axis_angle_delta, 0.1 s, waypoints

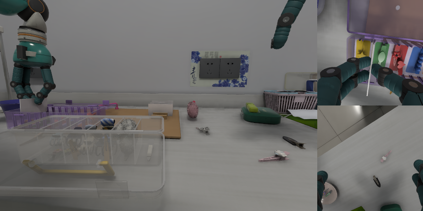R 438 -33 942, 0 0 -100, 0 100 0, 126, tips 0 -75 146, 12 74 147, -12 74 147. L 315 568 830, -8 1 -100, 56 -83 -5, 0, tips 0 8 145, 12 -6 146, -12 -7 146. Base. Head 34 10. Camera 163 52 884, 81 56 -17, 56 -83 0

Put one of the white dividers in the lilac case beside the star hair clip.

right position: 0.0 0.0 0.0
left position: -0.4 -0.2 -2.7; rotation: 0.49 -0.87 0.00 4.7; thumb: 0.0 -0.6 -0.3; index: 0.0 0.6 -0.2; middle: 0.0 0.4 -0.2
base: 0.0 0.0 0.0
head: -0.5 0.2
